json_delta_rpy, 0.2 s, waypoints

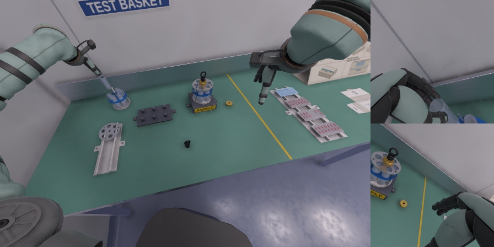R 527 -99 230, 0 0 -100, 100 0 0, 81, tips 13 -10 103, 18 89 104, 3 90 105. L 600 543 175, 22 -16 -96, -58 -81 0, 18, tips 13 -23 105, 18 -55 105, 3 -54 106. Base. Camera 198 23 464, 57 19 -80, 24 -97 -6

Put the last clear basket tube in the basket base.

{"right": {"position": {"x": 0.0, "y": -0.1, "z": 0.0}}, "left": {"position": {"x": -0.5, "y": -0.5, "z": -13.2}, "grip": 0.05, "thumb": {"thumb_x": 0.7, "thumb_y": -10.8, "thumb_z": -2.7}, "index": {"index_x": -0.7, "index_y": 6.1, "index_z": -1.6}, "middle": {"middle_x": 0.2, "middle_y": 4.1, "middle_z": -1.5}}, "base": {"forward": 0.0, "left": 0.1, "turn_left": 0.0}}
